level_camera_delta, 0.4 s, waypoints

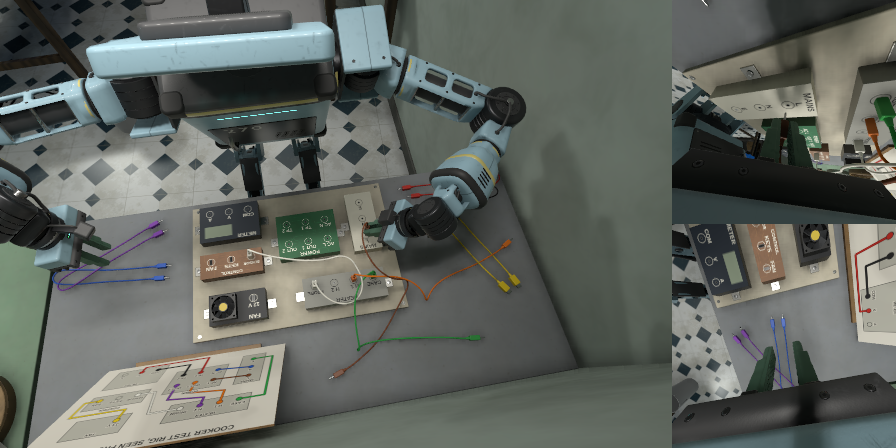R -485 708 244, 17 98 2, 16 -1 -99, 25. L 92 844 359, -57 79 22, -36 0 -93, 11. Base. Camera 932, 0 91 40, 100 0 0

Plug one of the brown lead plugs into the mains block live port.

R500500500 L500506498500500500489 B500500500
